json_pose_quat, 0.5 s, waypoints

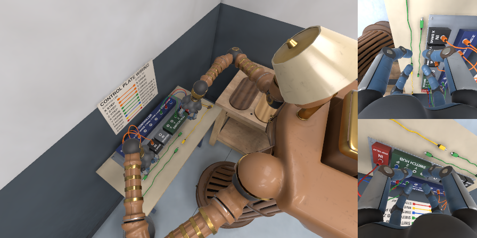R 539 -102 221, 24 7 -97, 43 88 17, 43, tips 0 -32 179, 31 0 179, 0 31 179, -31 0 179. L 568 318 227, 0 -11 -99, 75 65 -8, 43, tips 0 31 179, 31 0 179, 0 -31 179, -31 0 179. Base. Camera 230 510 1221, 28 -46 -84, -86 -50 -1
{"right": {"position": [0.539, -0.102, 0.221], "rotation": [0.112, 0.232, 0.964, 0.063], "gripper": 0.043, "thumb": [0.000, -0.032, 0.179], "index": [0.031, 0.000, 0.179], "middle": [0.000, 0.031, 0.179], "ring": [-0.031, 0.000, 0.179]}, "left": {"position": [0.568, 0.318, 0.227], "rotation": [0.022, 0.413, 0.909, -0.052], "gripper": 0.043, "thumb": [0.000, 0.031, 0.179], "index": [0.031, 0.000, 0.179], "middle": [0.000, -0.031, 0.179], "ring": [-0.031, 0.000, 0.179]}, "base": [0.000, 0.000, 0.000]}

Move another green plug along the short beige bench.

{"right": {"position": [0.504, -0.049, 0.185], "rotation": [0.140, -0.029, 0.979, 0.147], "thumb": [0.000, -0.031, 0.179]}, "left": {"position": [0.550, 0.435, 0.193], "rotation": [0.011, 0.406, 0.913, -0.023], "thumb": [0.000, 0.030, 0.179], "index": [0.032, 0.000, 0.179]}}
